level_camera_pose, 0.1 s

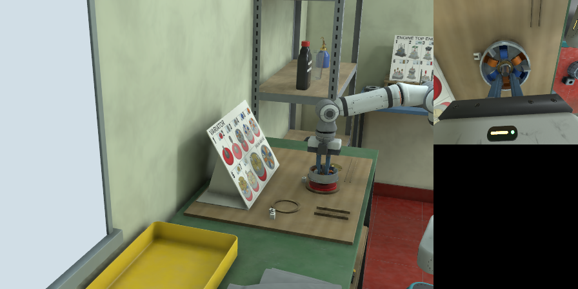R 379 712 1697, 0 100 0, 94 0 -35, 18. Base. Camera 799, 0 34 94, 100 0 0
R595678674500600500594500465018 B500500500

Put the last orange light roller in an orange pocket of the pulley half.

R595677674500600500594500465029
